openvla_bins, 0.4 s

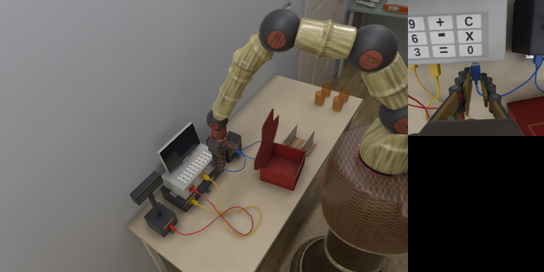R 74 128 1310, 9 69 72, 61 -61 51, 17. Base. Camera 1954, -13 -71 -69

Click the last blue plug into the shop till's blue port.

121 124 132 129 126 129 1 128 128 128
